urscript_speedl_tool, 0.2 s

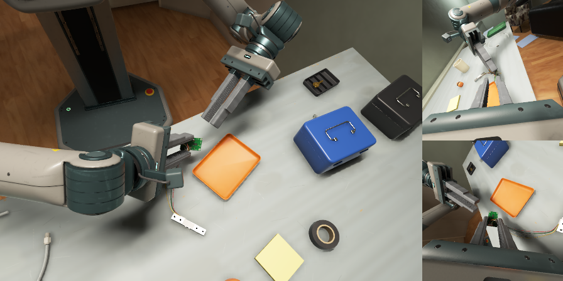R -9 533 269, 44 69 58, -12 68 -72, 29. L 49 507 327, -54 47 -70, -58 40 72, 22. Camera 621, 8 88 47, 100 -9 0

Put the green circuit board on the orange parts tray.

speedl(in_tool([0.056, 0.001, 0.045, -0.58, 0.39, -0.17]), a=5) # right
rq_move(255) # right
speedl(in_tool([-0.006, -0.038, -0.065, 0.12, -0.71, -0.01]), a=5) # left
rq_move(211) # left
